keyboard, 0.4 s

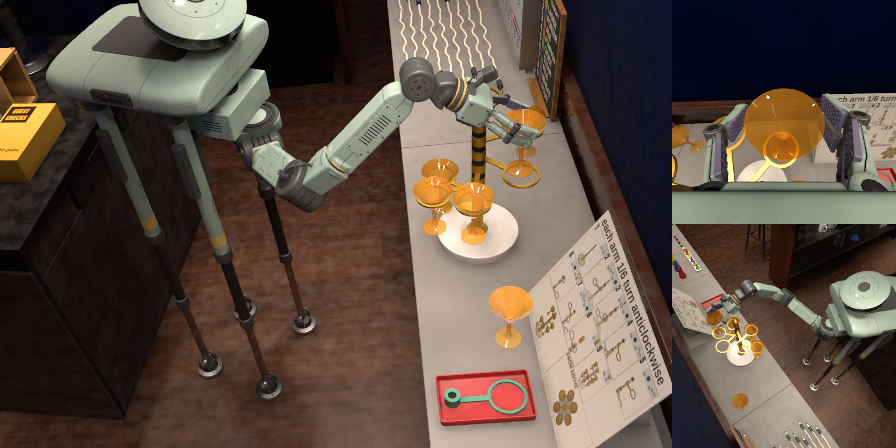R 269 945 1196, 86 50 -5, -5 -1 -100, 88. Base. Camera 2209, -9 70 71, 99 12 0

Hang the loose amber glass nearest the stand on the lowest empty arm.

> d3 f6 w5 x2
